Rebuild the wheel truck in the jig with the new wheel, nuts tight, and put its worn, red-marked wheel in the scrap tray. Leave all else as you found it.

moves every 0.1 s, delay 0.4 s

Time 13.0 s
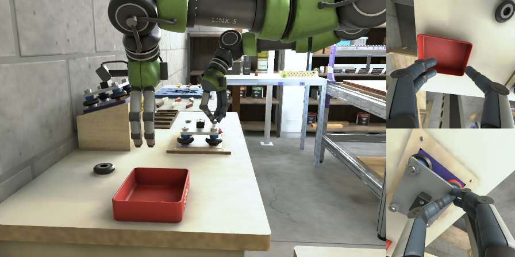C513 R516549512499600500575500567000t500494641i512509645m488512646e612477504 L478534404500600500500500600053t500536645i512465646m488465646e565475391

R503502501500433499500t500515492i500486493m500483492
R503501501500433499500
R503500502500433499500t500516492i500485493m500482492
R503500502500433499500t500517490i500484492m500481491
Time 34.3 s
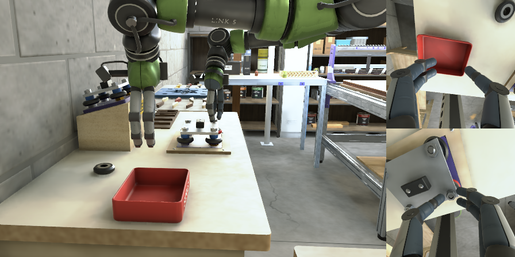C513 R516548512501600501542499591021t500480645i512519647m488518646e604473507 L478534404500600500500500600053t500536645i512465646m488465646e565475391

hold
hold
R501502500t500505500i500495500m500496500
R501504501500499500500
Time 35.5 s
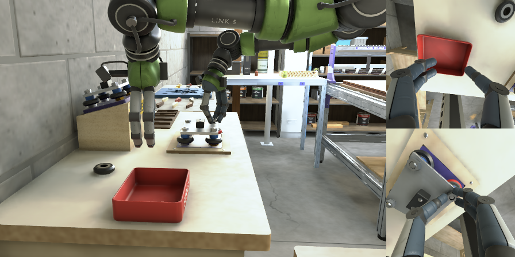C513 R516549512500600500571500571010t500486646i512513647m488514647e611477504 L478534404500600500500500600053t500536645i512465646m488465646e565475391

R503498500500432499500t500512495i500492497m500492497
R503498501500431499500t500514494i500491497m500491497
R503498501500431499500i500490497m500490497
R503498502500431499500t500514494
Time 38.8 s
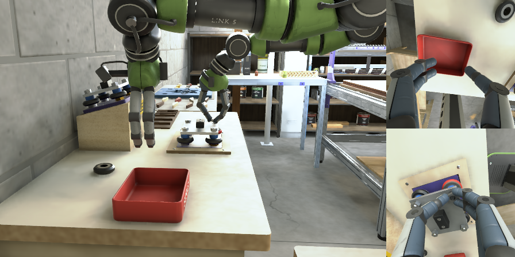C513 R516549513499600500596501472006t500488644i512512646m488512646e618479499 L478534404500600500500500600053t500536645i512465646m488465646e565475391

R502497501500526500500t500495500i500505500m500505500
R502495501500543500500t500495500i500506500m500505500
R502496501500557500500m500505500
R501496501500564501500i500502500m500502500
R501498502501567501500
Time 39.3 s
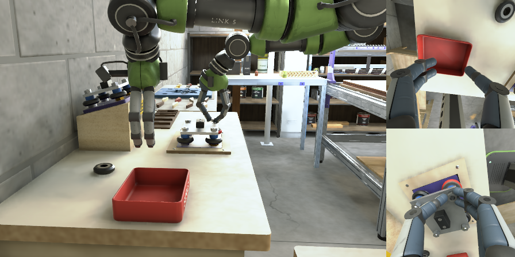C513 R516549513500600500594500467012t500485645i512514646m488515646e618479499 L478534404500600500500500600053t500536645i512465646m488465646e565475391

R501498501501568501500t500499501m500499500
R502499501501569500500
R502498501500569500500
R502498501500569500500
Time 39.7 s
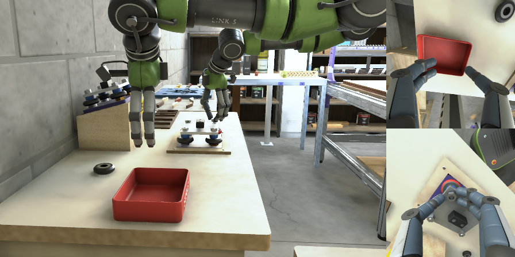C513 R516548513500600499555499417021t500481645i512519646m488520646e613478497 L478534404500600500500500600053t500536645i512465646m488465646e565475391

R503498500500568500500
R503499500500568499500
R503499500500568499500
R503498500500568499500
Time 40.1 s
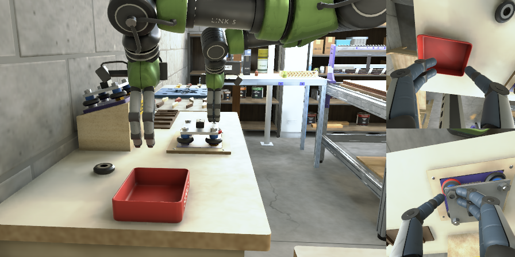C513 R516548513499600500478500402022t500480646i512519646m488519646e599471496 L478534404500600500500500600053t500536645i512465646m488465646e565475391

R503498500500568500500
R503498500500568500500
R502498499500569500500
R502498499499569500500
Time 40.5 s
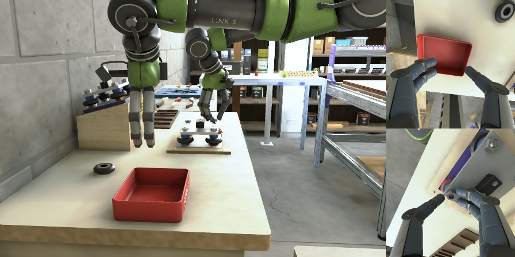C513 R517548513499600500415500447022t500480646i512519646m488519646e584462499 L478534404500600500500500600053t500536645i512465646m488465646e565475391

R502499499499568500500
R502499499499568501500
R501499499499568501500
R501499500499569501500
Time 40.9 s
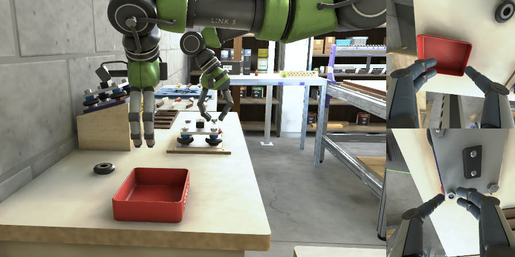C513 R517548512500600501403499524022t500480646i512519646m488519646e578455504 L478534404500600500500500600053t500536645i512465646m488465646e565475391

R501499500499568500500
R501499500499568500500
R501499499499568500500
R501499500500569501500
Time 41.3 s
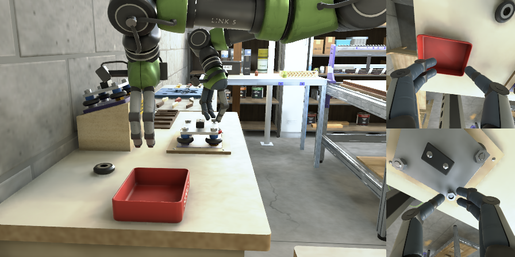C513 R516548512500600501450499586022t500480646i512519646m488519646e586462508 L478534404500600500500500600053t500536645i512465646m488465646e565475391

R501499500500566501500
R500499500500548501500
R500499500500526501500
R500499500500509501500
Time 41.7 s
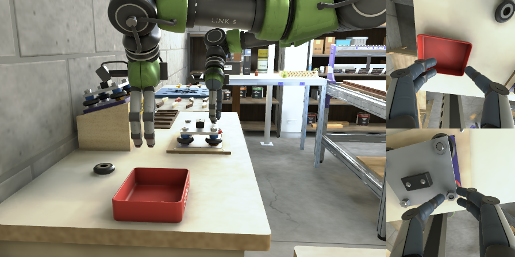C513 R516548512501600501527499596022t500480646i512519646m488519646e601471508 L478534404500600500500500600053t500536645i512465646m488465646e565475391

hold
hold
hold
R502502500t500506500i500495500m500496500
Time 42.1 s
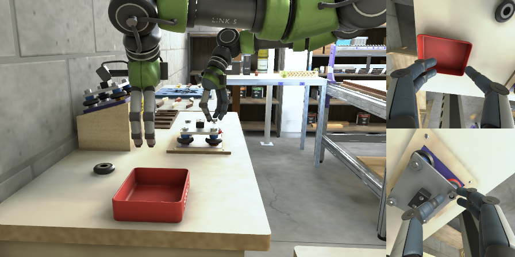C513 R516547512500600500572499570022t500480646i512519646m488519646e611477504 L478534404500600500500500600053t500536645i512465646m488465646e565475391

R502505500
R501505500500499500500t500506500m500496500
Rt500505500i500495500m500496500
R501500500500498500500i500496500m500496500
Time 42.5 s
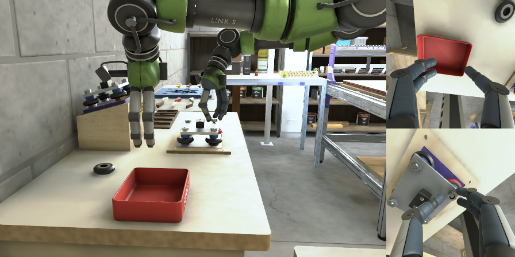C513 R516548512500600500572500569022t500480646i512519646m488519646e612477504 L478534404500600500500500600053t500536645i512465646m488465646e565475391

R501499500500493500500t500503499i500499500m500499500
R502499500500475500500t500507497i500497498m500495498
R502500500500454500500t500511495i500493497m500493497
R503500500500438500500i500493497m500492497
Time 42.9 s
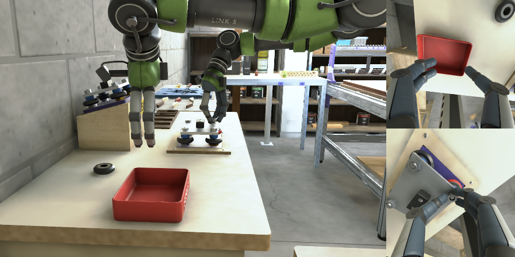C513 R516549512500600500571500570011t500487646i512513647m488515647e611477504 L478534404500600500500500600053t500536645i512465646m488465646e565475391

R503499500499432500500t500511495i500493497m500492497
R503498500499430500500t500513494i500492497m500491497
R503498501499430499500t500514493i500491496m500490496
R503498502500430499500
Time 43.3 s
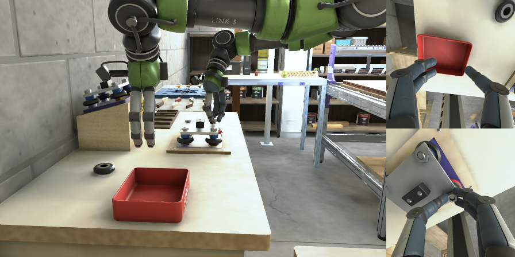C513 R516549512500600501545499589008t500488645i512512646m488514646e607475505 L478534404500600500500500600053t500536645i512465646m488465646e565475391

R503498502500430499500
R503498502500429499500i500492497
R503497503500429499500
R502497503500429499500
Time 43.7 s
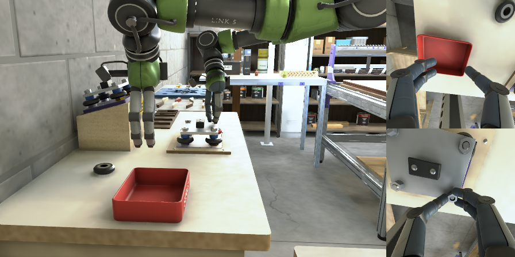C513 R517549511499600501466499594006t500489645i512511645m488513646e593467509 L478534404500600500500500600053t500536645i512465646m488465646e565475391

R502497503501430499500
R501497503501430500500
R501497503501430500500
R500497503501429500500
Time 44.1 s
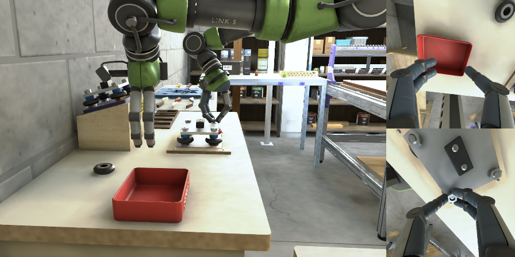C513 R517549512499600500408499540006t500489644i512511645m488513645e580456507 L478534404500600500500500600053t500536645i512465646m488465646e565475391

R500497502501429500500
R499497502501429500500
R499498502501430501500
R499497501501430501500
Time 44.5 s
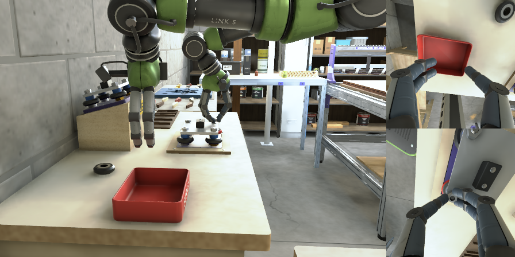C513 R517549513500600499408499461006t500489644i512511646m488513645e579457501 L478534404500600500500500600053t500536645i512465646m488465646e565475391

R499497501501430501500t500511495i500493497m500493497
R499497500501430501500t500512495i500491497m500491497
R499498500501430501500t500513494i500491496m500491496
R500498499501430501500i500490496m500490496
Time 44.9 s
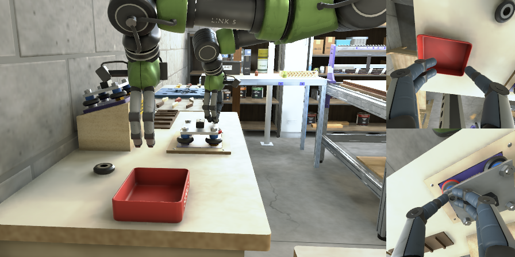C513 R517549513500600499466499406006t500489644i512512646m488512645e592467497 L478534404500600500500500600053t500536645i512465646m488465646e565475391

R500499499501434501500t500513494
R500500500501453501500
R500501501500475501500
R501502501500491501500t500510496i500492497m500492497
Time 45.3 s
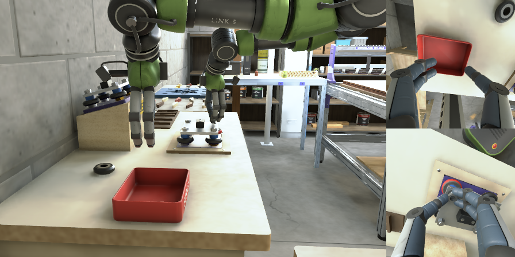C513 R516549513501600499546499411006t500489644i512512646m488513645e607475496 L478534404500600500500500600053t500536645i512465646m488465646e565475391

Rt500508497i500494498m500493498
hold
Ri500493497
hold
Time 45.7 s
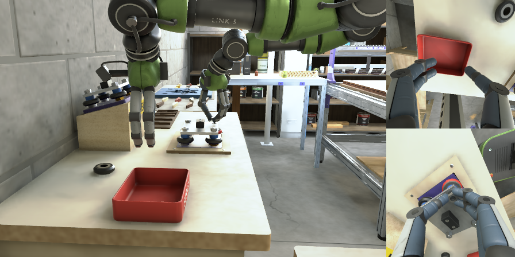C513 R515549513500600500584500445005t500489644i512512646m488513645e615478498 L478534404500600500500500600053t500536645i512465646m488465646e565475391

hold
Rt500504499i500496499m500497499
Rt500501500i500500501m500500501
Rt500499500i500502500m500502500
